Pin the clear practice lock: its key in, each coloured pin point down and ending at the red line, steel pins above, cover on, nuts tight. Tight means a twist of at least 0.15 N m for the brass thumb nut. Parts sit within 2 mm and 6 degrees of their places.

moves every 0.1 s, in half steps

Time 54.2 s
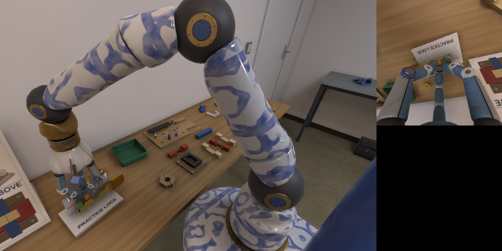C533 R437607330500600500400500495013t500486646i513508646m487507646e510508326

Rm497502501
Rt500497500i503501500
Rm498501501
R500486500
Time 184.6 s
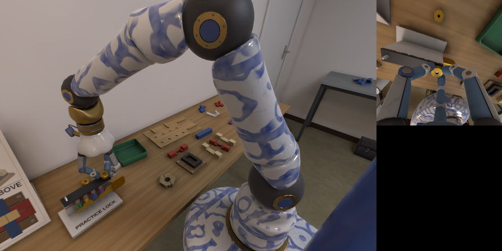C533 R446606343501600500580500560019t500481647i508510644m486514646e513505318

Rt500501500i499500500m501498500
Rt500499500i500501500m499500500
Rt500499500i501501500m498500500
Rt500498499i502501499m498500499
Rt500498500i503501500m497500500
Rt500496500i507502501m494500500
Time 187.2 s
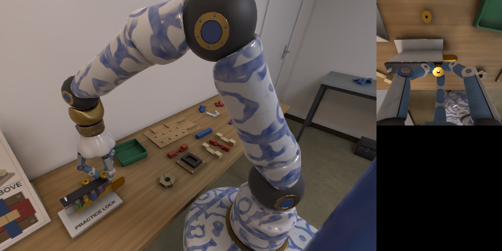C533 R447606342500600500596500529020t500481646i515506646m486512646e514505316

R500498500500516500500t500515493i479493488m517482488
Ri477493487m518481487
Rt500516492i477494487m517481487
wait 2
Ri476495487m517481487
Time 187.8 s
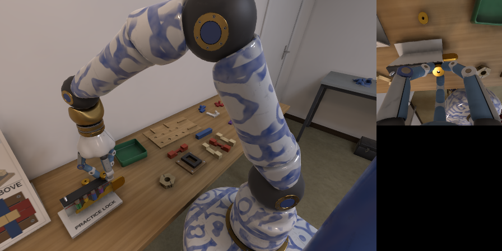C533 R447606342500600500597500523019t500481646i515506646m486511646e514505316

hold
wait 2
R500496500500516500500i476495487m517481487
R500496500502532501500
R500498500502536501500
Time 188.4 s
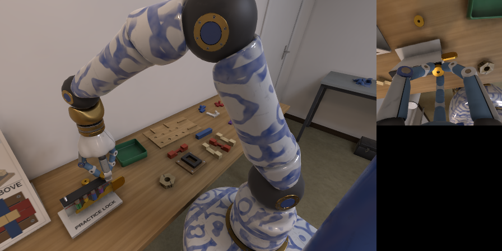C533 R447606342500600500600500508019t500481646i513506645m485511646e514505315

R501498498500532500500i477496488m517479487
R499498497500526500500
R499498497500518500500i478498488m517478486
hold
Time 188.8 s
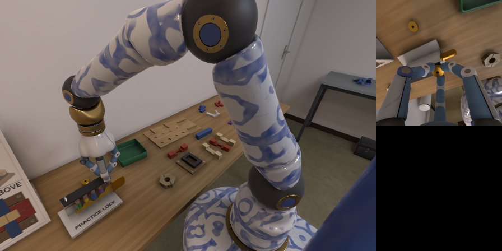C533 R447606342500600500600500492018t500482645i513504645m486513647e513505314

Rt501515493i477500489m516476486
R499498497500502500500
Rt501515493i477501489m515475486
Rt501512495i484496492m515483490
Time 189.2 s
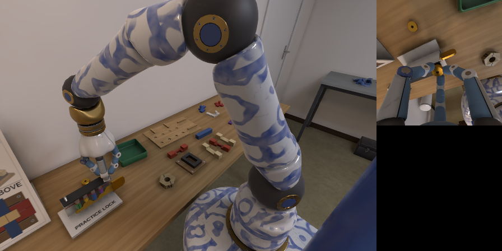C533 R447605342500600500600500491019t500481646i509511645m486512647e513505314

Rt500505498i497495498m504494497
Rt500500499i502498500m499501500
Rt500499499i503498500m498501500
Ri503498500m498500500
Rt500498500i503498500m497500500
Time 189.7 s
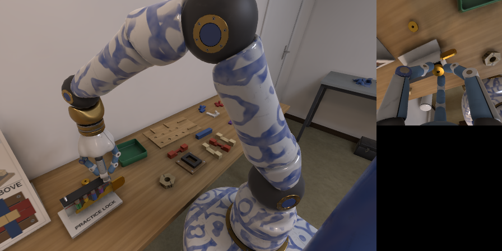C533 R447605342500600500600500491023t500479645i514510646m484514647e513505314

Rt500495501i507500500m494502500
Rt500494501i511502500m493501500
Rt500496501i508503500m495500500
Ri504503500m497499500
